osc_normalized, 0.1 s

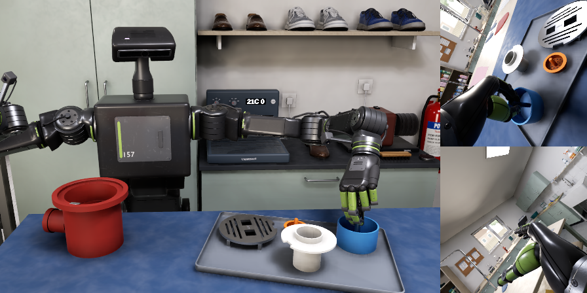R 473 -356 320, 97 21 13, 17 -95 28, 96, tips 15 -12 123, 21 106 124, 4 106 125, -13 107 122, -28 104 102. L 516 498 70, 17 18 -97, -72 70 0, 5, tips 15 -37 124, 24 -57 125, 7 -57 125, -10 -40 61, -21 -40 55. Camera 1288 106 488, -95 10 -30, 11 99 0

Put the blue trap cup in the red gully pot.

[0.000, 0.000, 0.000, 0.000, 0.000, 0.000, -1.00, 0.000, 0.000, 0.000, 0.000, 0.000, 0.000, 0.000, 0.000, 0.000, 0.000, 0.000, 0.000, 0.000, 0.000, 0.000, -0.001, -0.001, 0.022, 0.000, 0.000, 0.000, 1.00, 0.000, 0.000, 0.000, 0.000, 0.000, 0.000, 0.000, 0.000, 0.000, 0.000, 0.000, 0.000, 0.000, 0.000, 0.000]
